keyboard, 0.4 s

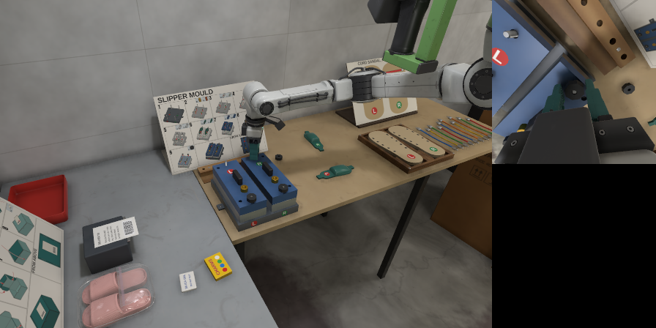R 37 633 950, 0 100 0, 15 0 99, 38. Base. Camera 717, 1 58 81, 100 -1 0

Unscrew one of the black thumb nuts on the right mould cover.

> e51
